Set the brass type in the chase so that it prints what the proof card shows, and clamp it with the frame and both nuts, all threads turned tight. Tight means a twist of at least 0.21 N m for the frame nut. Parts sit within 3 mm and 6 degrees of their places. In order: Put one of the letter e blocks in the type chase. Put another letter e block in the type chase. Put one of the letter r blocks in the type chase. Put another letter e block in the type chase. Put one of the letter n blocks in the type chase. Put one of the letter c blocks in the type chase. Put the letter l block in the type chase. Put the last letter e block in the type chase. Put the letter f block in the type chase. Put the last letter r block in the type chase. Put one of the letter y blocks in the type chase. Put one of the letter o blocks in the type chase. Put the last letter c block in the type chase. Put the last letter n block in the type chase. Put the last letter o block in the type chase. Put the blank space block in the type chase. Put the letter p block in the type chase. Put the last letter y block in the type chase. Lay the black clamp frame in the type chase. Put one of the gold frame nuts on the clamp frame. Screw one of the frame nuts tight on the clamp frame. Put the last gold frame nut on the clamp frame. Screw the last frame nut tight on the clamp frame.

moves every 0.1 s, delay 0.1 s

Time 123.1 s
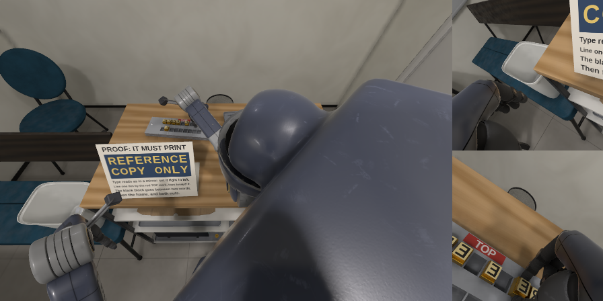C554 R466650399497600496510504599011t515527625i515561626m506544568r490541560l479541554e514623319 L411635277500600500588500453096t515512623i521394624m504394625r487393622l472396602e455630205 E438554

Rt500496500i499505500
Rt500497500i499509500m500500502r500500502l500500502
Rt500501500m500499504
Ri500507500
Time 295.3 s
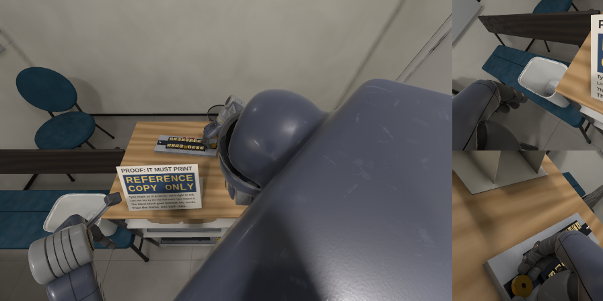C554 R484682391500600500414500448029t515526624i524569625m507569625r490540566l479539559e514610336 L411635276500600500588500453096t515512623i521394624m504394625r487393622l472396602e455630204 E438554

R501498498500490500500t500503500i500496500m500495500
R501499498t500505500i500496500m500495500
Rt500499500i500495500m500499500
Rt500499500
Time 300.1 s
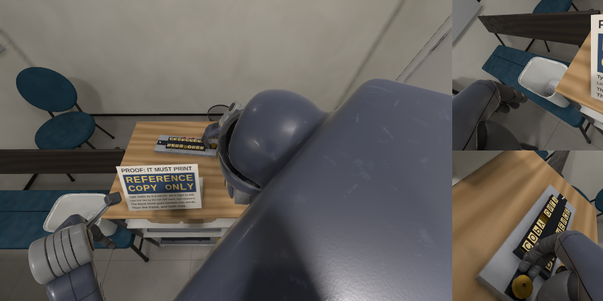C554 R484682391500600500401500489035t515521625i524571625m507572625r490540566l478539560e516622320 L411635277500600500588500453096t515512623i521394624m504394625r487393622l472396602e455630205 E438554

R500498499500461500500t500503499i500499500m500499499
R501498499500470500500t500502500i500497500m500498500
R501498498500485500500t500503499i499496499m500498499
Rt501508498i499492498m500494499r500500499l501500499
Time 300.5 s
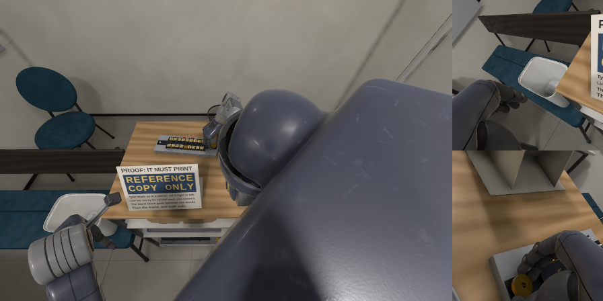C554 R484682391500600500419500441023t515528625i524566626m507566625r490540566l478539560e513607339 L411635276500600500588500453096t515512623i521394624m504394625r487393622l472396602e455630204 E438554

Rt501511497i499492498m500494498r500500497l501500497
Rt501509498m500496499
R501499499500508500500t501509498r500500497l501500497
R501499499500523500500t501510498m499495499r500500497l501500498
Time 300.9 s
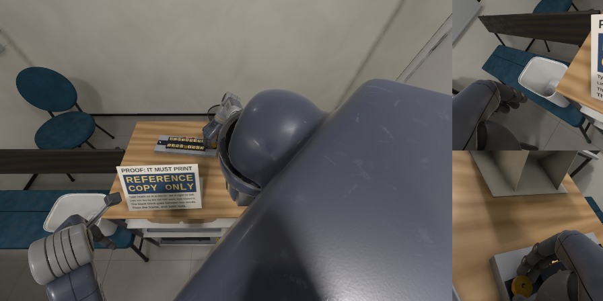C554 R484682391500600500419500442021t515529624i524564626m507565625r490540563l479539557e513607339 L411635276500600500588500453096t515512623i521394624m504394625r487393622l472396602e455630205 E438554

R501499498500535500500t502511497i499493498m499495498l501500498
R501499498500542500500t503511497i499492498m500495498r500500497l500500498
R500499499500547500500l500500498
R500499499501549500500r500501497l500500498
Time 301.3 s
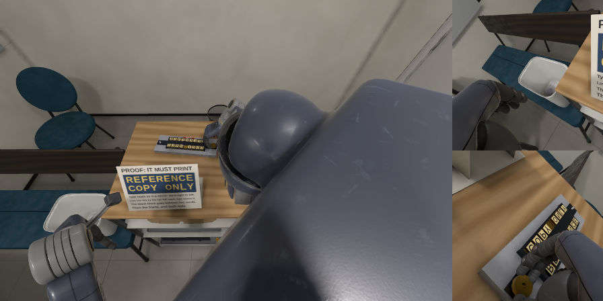C554 R484682391500600499400500493020t513530624i525564626m506564625r490540560l479539554e516620324 L411635276500600500588500453096t515512623i521394624m504394625r487393622l472396602e455630205 E438554

R500499498501550500500
R500499498500550500500r500501498l500501498
R500499499500549500500
R500499499501546500500
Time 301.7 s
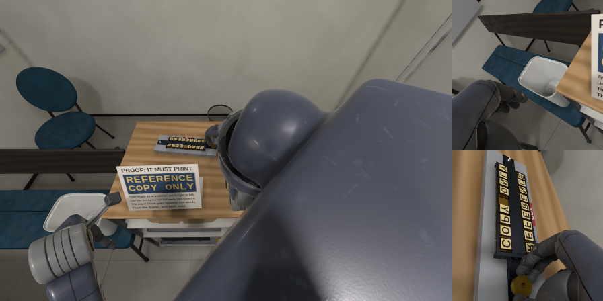C554 R484682391500600499423500564020t514530624i525564626m507564625r490541557l479540552e514630302 L411635276500600500588500453096t515512623i521394624m504394625r487393622l472396602e455630205 E438554

R500499499501544500500t504511497i498492498r500501499l500501499e492504474
R500499499500542500500e489502482
R500499499500540500500e488501490
R500499499500540499500m499495498r499502499l500501500
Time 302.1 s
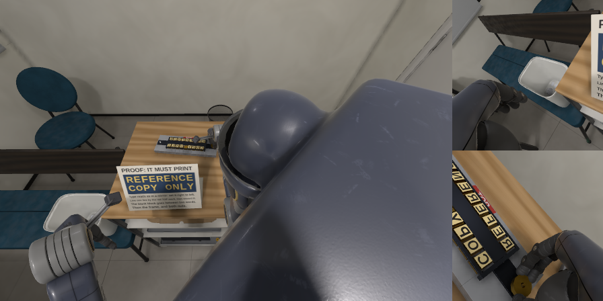C554 R484682391499600500486500599020t515529624i524564626m507564625r490542556l478541551e509632290 L411635277500600500588500453096t515512623i521394624m504394625r487393622l472396602e455630205 E438554

R500499499500541499500
R500499499500543500500
R500499499500546500500
R501499500500548499500
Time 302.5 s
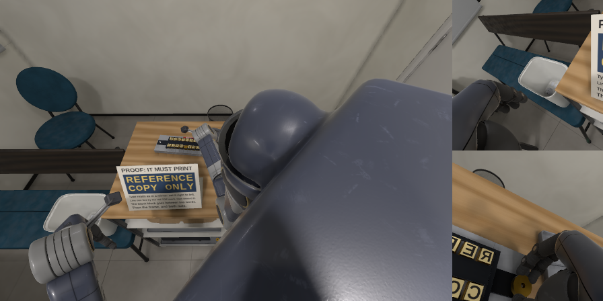C554 R484682391499600500550500587020t515529624i524564626m506563625r490543556l478542551e503631295 L411635277500600500588500453096t515512623i521394624m504394625r487393622l472396602e455630205 E438554

R501499500500549499500
R501499500500550500500
R501499500500551500500m500497499
R501499499499550500500i499493498
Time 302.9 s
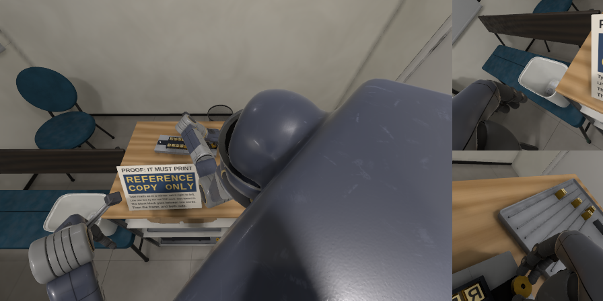C554 R484682391500600501596500529020t514528624i524563626m506563624r490543556l478542551e489623310 L411635277500600500588500453096t515512623i521394624m504394625r487393622l472396602e455630205 E438554

R501498499499536500500t501506499i499497499m500499500
Rt500499500i500501500m500500499
R502499499500490500500t500498500i500502500m500501500
R501499499500467500500t501497500i500503500m500503500
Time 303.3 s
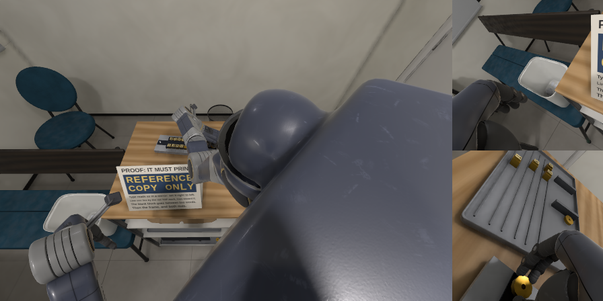C554 R484682391500600500600500505023t514526624i524564626m506563624r490543556l478542551e485618316 L411635276500600500588500453096t515512623i521394624m504394625r487393622l472396602e455630204 E438554

R500499499500454500500t501497500i500504500m500504500
R500499498500450500500t501495500i500508500m500507500r500498502l500499502
R500499498500450501500i500506500r500499504
R501500499500450501500t500498500m500504501r500498507l501498506
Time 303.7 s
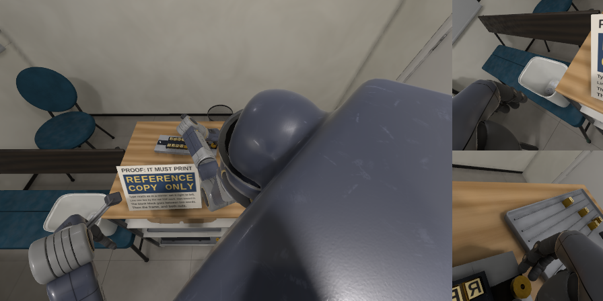C554 R484682391500600500577500564033t515522624i524571626m506569624r490542557l478541552e494627304 L411635277500600500588500453096t515512623i521394624m504394625r487393622l472396602e455630205 E438554

R501500499500451500500l501499503
R500499499501453500500r500500504l501498503
R500499499501454501500i500499500r500500502l501499503e519503487
R501499499500457501500r500500502e518501496
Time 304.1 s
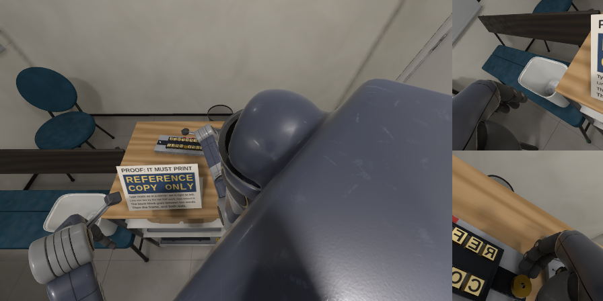C554 R484682391501600500514500599036t515521624i524573626m506572625r490541563l478539556e506632291 L411635277500600500588500453096t515512623i521394624m504394625r487393622l472396602e455630205 E438554

R501499500500459501500r500500502e514500504
R501499500500460501500l500500501
R501499500500460501500r500499501l500500501
R501500499500457501500
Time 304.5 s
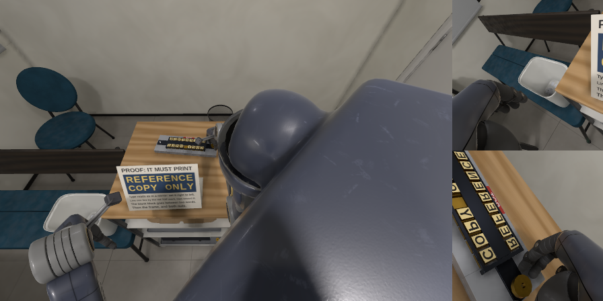C554 R484682391501600500453501588036t515521624i524572626m506572625r490541565l479539559e512632292 L411635277500600500588500453096t515512623i521394624m504394625r487393622l472396602e455630205 E438554

R501499500500454501500e508493535
R501499500500452501500
R502499500500450501500
R501498499499450501500
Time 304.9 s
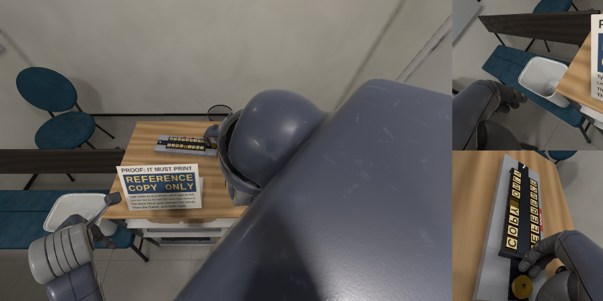C554 R484682391500600501407500536036t515521624i524572626m506572625r490540566l479539559e514629306 L411635277500600500588500453096t515512623i521394624m504394625r487393622l472396602e455630205 E438554

R501498499499451500500t500501500i500498500m501499500
R501498499500454500500t500509500i500493500m501491500
R501498499500460500500t500512500m500489500
R501498499500465500500i500493500m500494500
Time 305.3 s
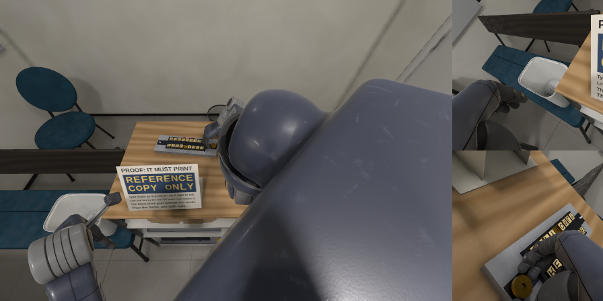C554 R484682391500600500406500465027t515526624i524567626m507567626r490540566l479539559e516617328 L411635276500600500588500453096t515512623i521394624m504394625r487393622l472396602e455630205 E438554

R501498498500477500500t500500499i500498499
R501499498500491500500t500504498i499497499m500497498r500500499
Rt500508497i499496498m500494497r500500497l501500498
Ri499497499m500496498
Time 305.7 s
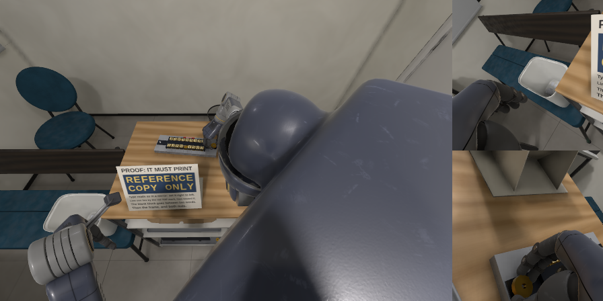C554 R484682391500600500420500441021t516528624i524564625m506565626r490540565l479539559e513607339 L411635276500600500588500453096t515512623i521394624m504394625r487393622l472396602e455630205 E438554

Rt499507498r500500497l501500497
Rr500500497l501500497
hold
R501497498t499506499r500500497l500500498
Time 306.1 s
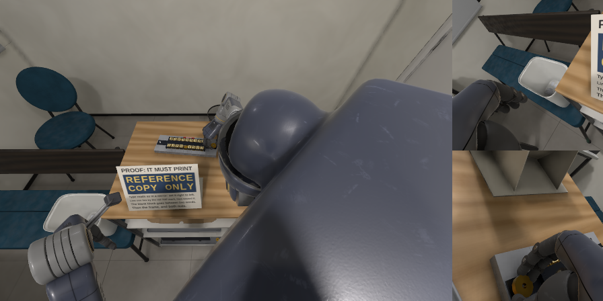C554 R484682391500600500419500441021t515529624i524564625m507565625r490540562l479539556e513607339 L411635276500600500588500453096t515512623i521394624m504394625r487393622l472396602e455630205 E438554

Rl500500498
Rt499507498m500495498r500501497l500501498
Rt499508498i500496499m500494498l500501498
Rt500509498r500501498
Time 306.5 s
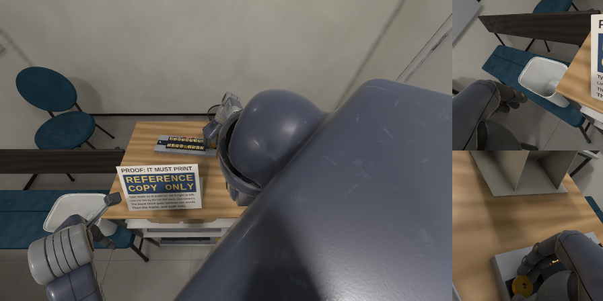C554 R484682391500600500419500441021t515529624i524564625m507565625r490540559l479540553e513607338 L411635276500600500588500453096t515512623i521394624m504394625r487393622l472396602e455630204 E438554

R500498499500506500500t500510498i499495499m499493498r500501498l500501499
R500498498500521500500l500501499
R500497498500534500500t499506499i499498500m500495498r500501499
R500498499500541500500m500495498r500502499l500501499
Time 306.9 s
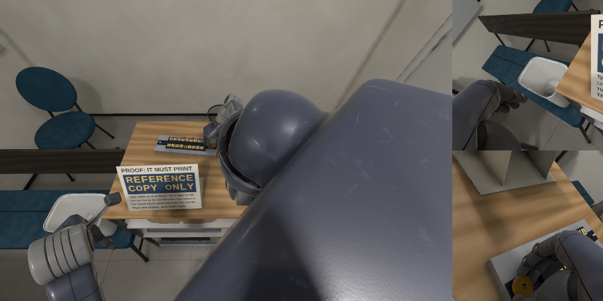C554 R484682390500600500409500460020t514529624i524563625m506565626r490541557l478541552e515612334 L411635276500600500588500453096t515512623i521394624m504394625r487393622l472396602e455630204 E438554

R500498499501546500500t501507498
R501498499501549500500
R501498499500550500500t501508498i500497499
R500498500500550500500t501507498m500493497
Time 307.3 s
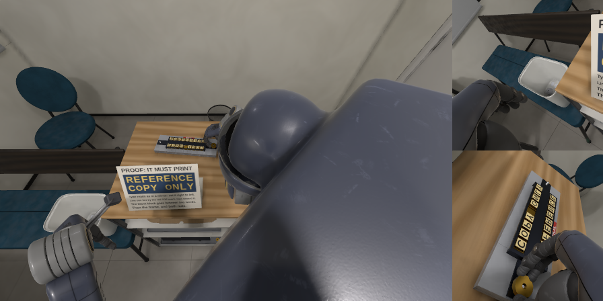C554 R484682390500600499404500529021t514529624i524564626m506565626r490543556l478542551e515626313 L411635276500600500588500453096t515512623i521394624m504394625r487393622l472396602e455630205 E438554

R501498500501550500500
R501498499501547500500t501508498
R500498499501543500500t501509498i499496499
R501498499500542500500m499492497e490502482
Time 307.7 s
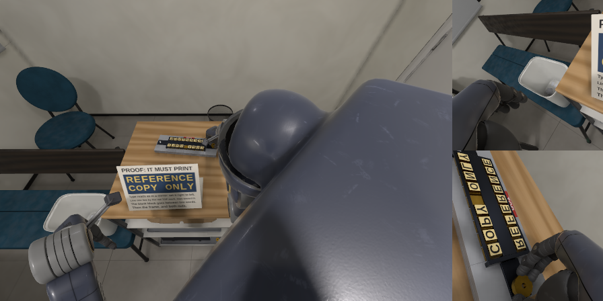C554 R484682391500600500455500589020t515529624i524564625m507565626r490543556l478542551e512632292 L411635277500600500588500453096t515512623i521394624m504394625r487393622l472396602e455630205 E438554

R501498499500541500500e486500489
R501498499500540499500t500508498m499493497e485499496
R501498499500541499500t500509498
R501499499500543500500t499508498
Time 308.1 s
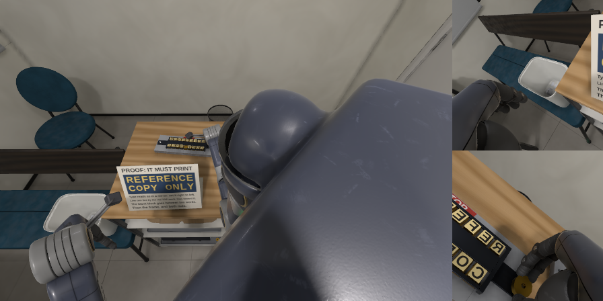C554 R484682391500600499516501599020t515529624i524564625m506565625r490543556l478542551e506632290 L411635277500600500588500453096t515512623i521394624m504394625r487393622l472396602e455630205 E438554

R502499499501545500500t499507498i499497499m500495498
R502498499500548499500t500508498m500494498
R502498499500550499500t500507498m500495498
R502499499500550499500i500498499
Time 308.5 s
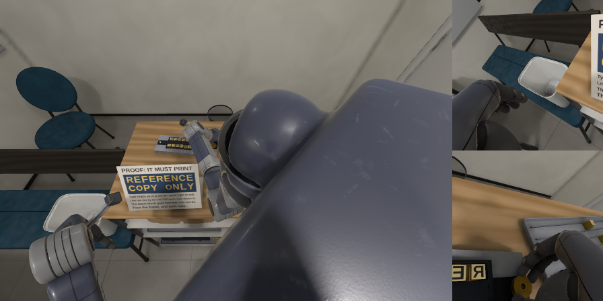C554 R484682391500600500577500564021t515528624i524563625m506564625r490543556l478542551e495628300 L411635277500600500588500453096t515512623i521394624m504394625r487393622l472396602e455630205 E438554

R501499499500550500500t499508498m500496499
R501498498500550500500i500499500
R501498498500538500500t500504499m500498499
Rt501500500i499500500m500500499
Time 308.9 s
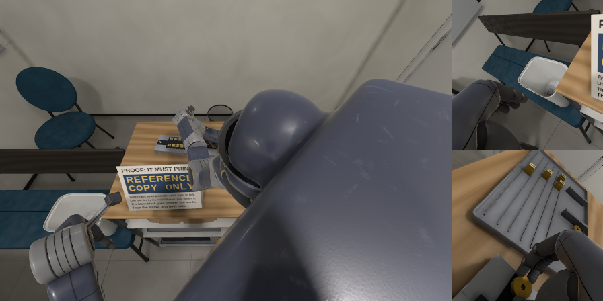C554 R484682391500600500600500505021t513528624i524564625m506564625r490543556l478542551e485619314 L411635276500600500588500453096t515512623i521394624m504394625r487393622l472396602e455630205 E438554

R501498499500491500500t502498500i500501500m500501500
R501498498500468500500t502497500i500503500m500503500
R501499498500455500500t501497500i500504500m500504500
R500499498500451500500t500495500i500506500m500506500r500499502l500499501
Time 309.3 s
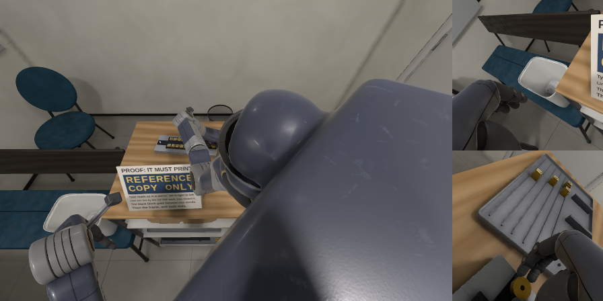C554 R485682391500600500596500528027t515524624i524565625m506566625r490543556l478542551e486621312 L411635276500600500588500453096t515512623i521394624m504394625r487393622l472396602e455630205 E438554

R500499499500450500500t500497500i500505500m500505500r500497503l501497503
R499500499500450501500t500499500i500504500r500498506l501498505
R500500499500450501500r500499504
R500499499501452501500l500500502
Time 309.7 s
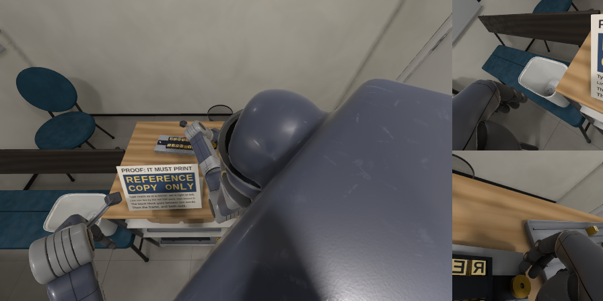C554 R484682391500600499541501591035t515521624i524571625m506572625r490541561l479539555e503631293 L411635277500600500588500453096t515512623i521394624m504394625r487393622l472396602e455630205 E438554

R500498499501454501500r500500502l500500502e521504486
R501498499501456501500e518502495
R501499500501458501500r500500502e515501503
R500499500501459501500r500500502l500500502e512499511
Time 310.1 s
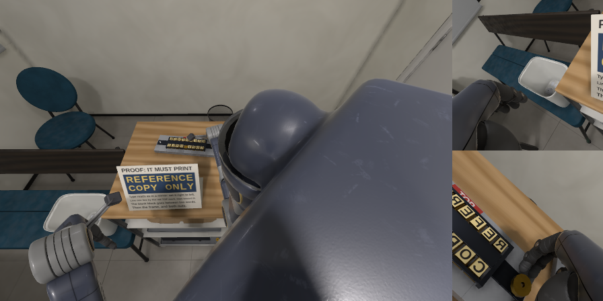C554 R484682391501600499483501599035t515522624i524572625m506572625r490540563l478539557e509632290 L411635277500600500588500453096t515512623i521394624m504394625r487393622l472396602e455630205 E438554

R500499500500459501500
R501499499500456501500r500500502
R501499499500453501500l501500501
R501499500500451501500e509489543
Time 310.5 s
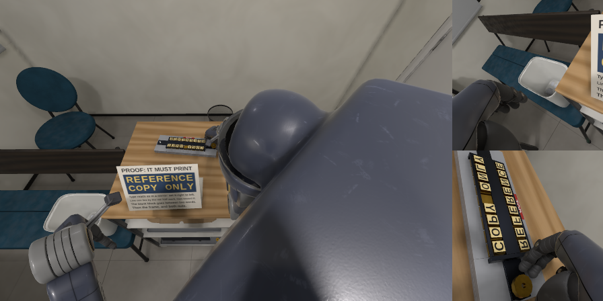C554 R484682391501600500420500561035t515522624i524572625m506572625r490540565l478539559e513630301 L411635277500600500588500453096t515512623i521394624m504394625r487393622l472396602e455630205 E438554

R500498500500450501500
R501498499499450500500
R501498499499451500500t500501500
R502498499500454501500t500509500i500492500m500491500
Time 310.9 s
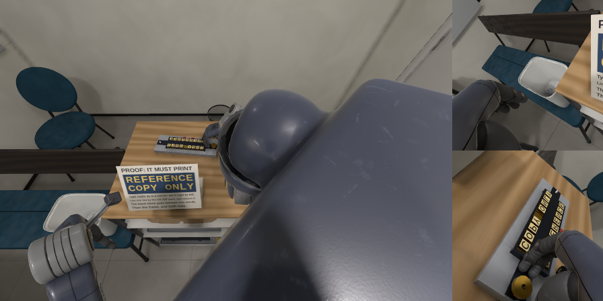C554 R484682391500600500401500489035t515522624i524572625m506572625r490540566l479539559e516621322 L411635277500600500588500453096t515512623i521394624m504394625r487393622l472396602e455630205 E438554

R501498499500459501500t500502500i500499500m500499500
R500498499500464500500t500502500i500499500m500499500
R501498498500478500500t500504500i500495500m500495500
R501498498500492500500i500496500m500496500
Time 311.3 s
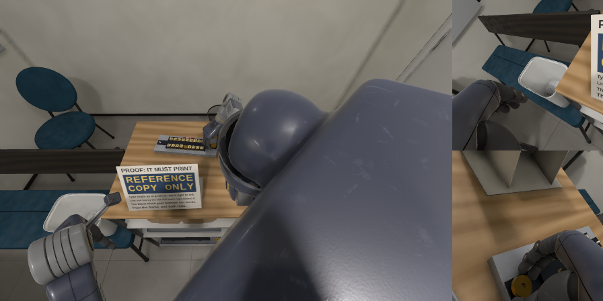C554 R484682391500600500419500442026t515526624i524568625m506568625r490540566l479539559e513607338 L411635276500600500588500453096t515512623i521394624m504394625r487393622l472396602e455630205 E438554

Rt500505500i500495500m500495500
Rt500502499i500499499m500499499
R501499499500503500500t501506498i499497499m500497499r500500499l500500499
R501499499500515500500t501511497i499495499m500495498r500500497l500500497
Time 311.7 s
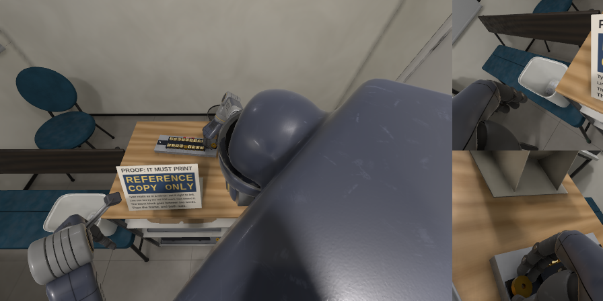C554 R484682391500600500419500441022t515528625i524565625m506566625r490540566l479539559e513607339 L411635276500600500588500453096t515512623i521394624m504394625r487393622l472396602e455630205 E438554

R500499498500530500500t501511497m500494498
R500499498500539500500t501509498r500500497l501500497
R500499498500545500500t502510497i499495498r500500497l501501498
R500499498500548500500t502511497l501501498
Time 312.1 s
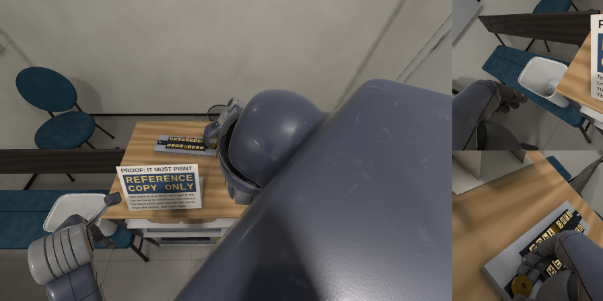C554 R484682391500600500400500494020t514529624i524565625m507565625r491540562l479539556e516622321 L411635276500600500588500453096t515512623i521394624m504394625r487393622l472396602e455630205 E438554

R500499499500549500500t503511497r499500497l500500498
R500499499500550500500l500500498
R500498499501550499500r500501497l500500498
R500498499501548499500
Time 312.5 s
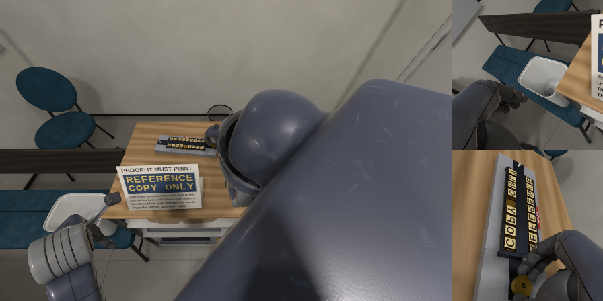C554 R484682391500600499418500557020t514530624i524565625m507565625r490540559l479540553e514629305 L411635276500600500588500453096t515512623i521394624m504394625r487393622l472396602e455630205 E438554

R500498499501545500500i499494499r500501498l500501498
R500498499501542500500e491502479
R500499499500541500500e488501487
R500499499500540500500r499501499l500501499
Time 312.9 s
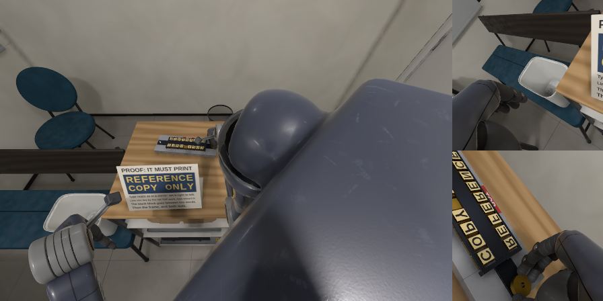C554 R484682391500600500471500596020t515530624i524566625m507565625r490541557l479541551e511632291 L411635277500600500588500453096t515512623i521394624m504394625r487393622l472396602e455630205 E438554

R500499499500541499500e489499502
R500499500500542499500
R500499500500544500500
R501499500500547500500
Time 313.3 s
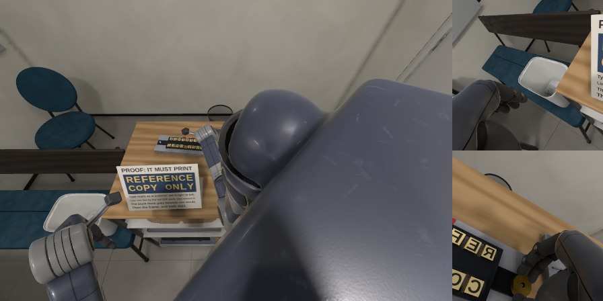C554 R484682391500600500533500594020t515530624i524565625m507564625r490542556l478542551e506632291 L411635277500600500588500453096t515512623i521394624m504394625r487393622l472396602e455630205 E438554

R501499500500549499500
R501499500500550499500
R501499500500550500500
R502498500499550500500
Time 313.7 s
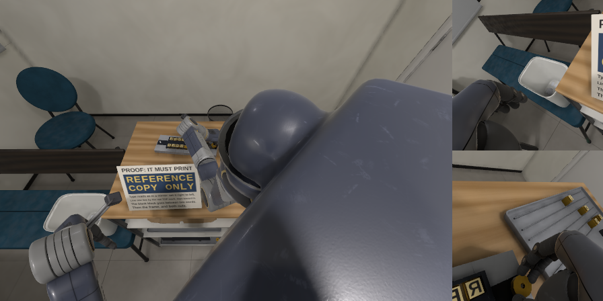C554 R484682391500600501588500547020t515529624i524564625m507563625r490542556l478542551e494627303 L411635277500600500588500453096t515512623i521394624m504394625r487393622l472396602e455630205 E438554

R502498499499545500500t502508498i499497499m500498499r500501500
R502498499499526499500t501502500i500499500m500499500r500501500
R502498499499503500500t500499500i500501500m500501500r500499500
R502498499500478501500t500498500i500502500m500502500r500499500
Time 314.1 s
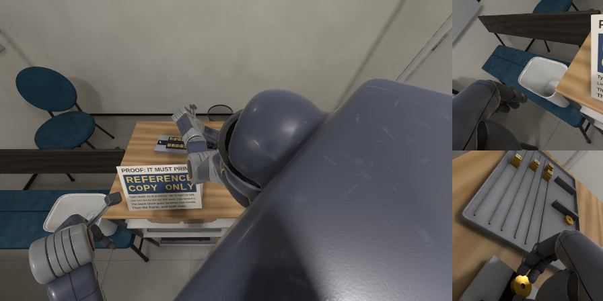C554 R484682390501600500600499498022t514528624i524565625m507564625r490543556l478542551e484616318 L411635276500600500588500453096t515512623i521394624m504394625r487393622l472396602e455630204 E438554

R501499499500459500500t501497500i500504500m500504500
R501499498500451500500t500497500i500505500m500505500l500500501
R501499498500450500500t500495500i500505500m500506500r500498503l500499503
R500500499500450500500r500499506
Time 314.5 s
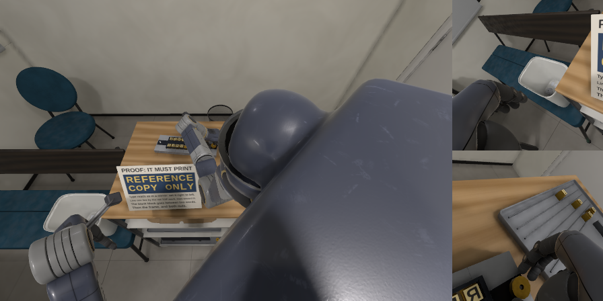C554 R484682391500600500577500564031t514523624i524570625m507569625r490541557l478541552e496628301 L411635277500600500588500453096t515512623i521394624m504394625r487393622l472396602e455630205 E438554

R500500499500451501500t500498500i500502500r500499505l501498505
R500500499500452501500l501499503
R500499499501453501500r500500502
R501499499501455501500r500500502l500500502e520503492
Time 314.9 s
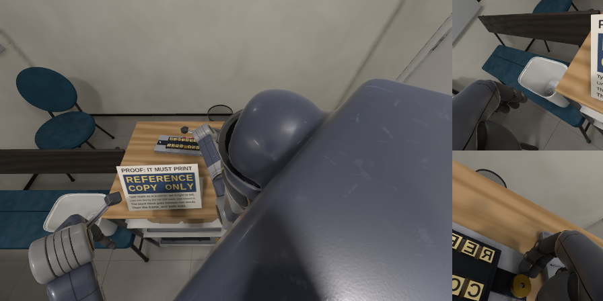C554 R484682391500600499514501599036t514521624i524572625m507572625r490540562l479540556e507632290 L411635277500600500588500453096t515512623i521394624m504394625r487393622l472396602e455630205 E438554

R501499500501458501500r500500502e518501501
R501500499500460501500r500500502
R501499500500460501500r500500502l500500502e507498514
R501499500500459501500r500500502
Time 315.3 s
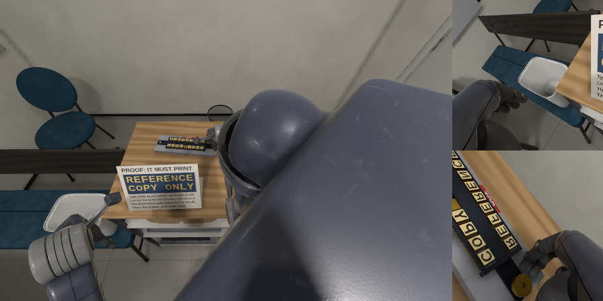C554 R484682391500600500460500591036t514521624i524572625m507572625r490540564l478540558e511632291 L411635277500600500588500453096t515512623i521394624m504394625r487393622l472396602e455630205 E438554

R501500499500456500500
R500499499500452501500l501500501
R501499500500450501500
R502499500500450500500
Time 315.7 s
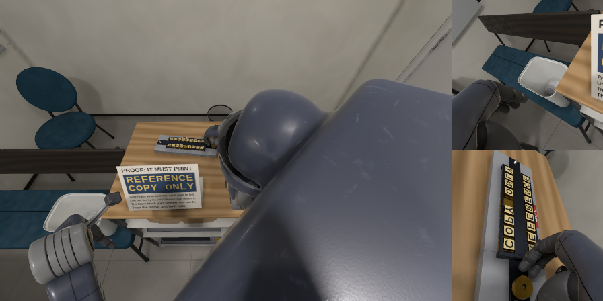C554 R484682391500600501406500535036t514521624i524572625m507572625r490540566l479539560e515628308 L411635277500600500588500453096t515512623i521394624m504394625r487393622l472396602e455630205 E438554

R502498499499451500500
R501498499499452500500t501505500i500495500m500496500
R501498499500456500500
R501498498500461500500t500505500i500495500m500496500
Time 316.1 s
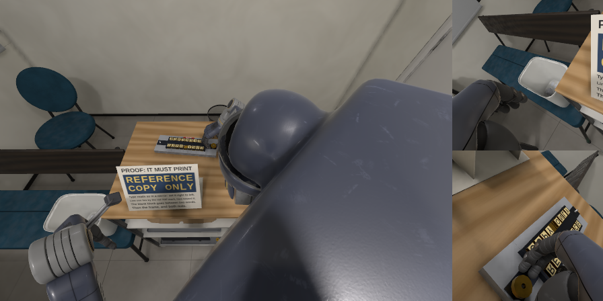C554 R484682391500600500404500472031t515524624i524569625m507570625r490540566l479539560e516619325 L411635276500600500588500453096t515512623i521394624m504394625r487393622l472396602e455630205 E438554

R501498498500471500500t500504500i500495500m500496500
R501498499500486500500t500504500m500496500
Rt500502500i500499500m499500500
R501499498500500500500t500506498i499498499m500499499r500500499l500500499
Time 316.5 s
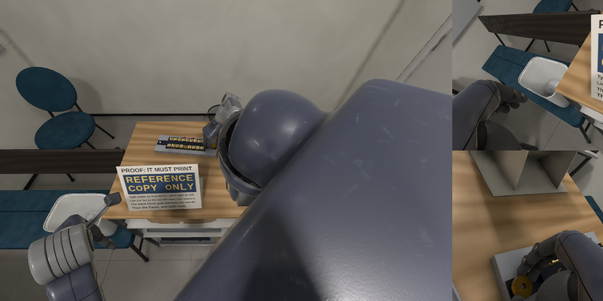C554 R484682391500600500419500441023t515528625i524565626m507566625r490540566l479539560e513607338 L411635276500600500588500453096t515512623i521394624m504394625r487393622l472396602e455630204 E438554

Rt501510497i499496498m500497498r500500497l500500497
R500499499500507500500t501510497i499495498m500496498
R500498499500523500500t501510498i500494499m500495499r500500497l501500497
R500498498500535500500r500500497l501501498
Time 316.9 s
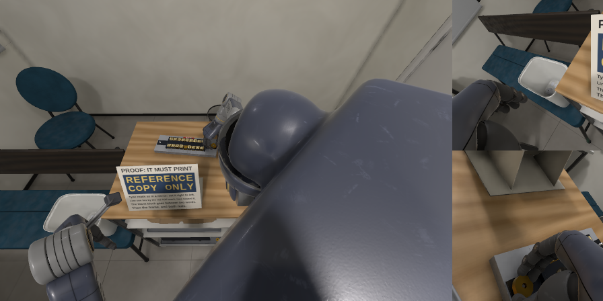C554 R484682390500600500411500454021t515529624i524564625m506566624r490540563l479540557e515612334 L411635276500600500588500453096t515512623i521394624m504394625r487393622l472396602e455630204 E438554

R500498498500542500500t500506499i499497500m500497500l501501498
R500499499501546500500r500500497l500500498
R500499500501549500500l500500498
R500499500500550500500t501507498m499496498r500501497l500500498
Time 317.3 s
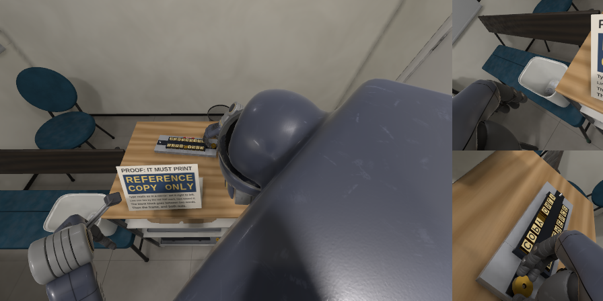C554 R484682391500600500401500512021t515529624i524564626m507566625r490540560l479540554e516623318 L411635276500600500588500453096t515512623i521394624m504394625r487393622l472396602e455630205 E438554

R500499500500550500500t501508497i499496498l500501498
R501499500501549500500t502510497i499495498m500495498r500501498l500501498
R501499500501547500500r500501498
R500498500501544500500t501509498l500501499
